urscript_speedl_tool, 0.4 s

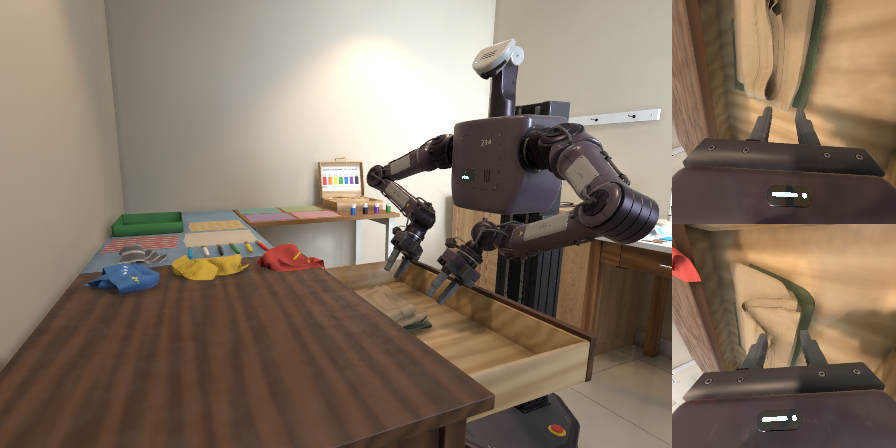R 186 359 1170, -52 77 -36, 62 63 47, 47. L 267 361 954, -64 76 -11, 72 64 28, 33. Base. Camera 451, 0 17 99, 100 0 0

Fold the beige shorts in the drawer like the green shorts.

speedl(in_tool([-0.025, -0.030, -0.019, -0.13, -0.06, -0.23]), a=5) # right
rq_move(146) # right
speedl(in_tool([-0.020, -0.019, -0.025, -0.11, 0.01, 0.00]), a=5) # left
rq_move(178) # left
set_base([0.000, 0.000, 0.000])
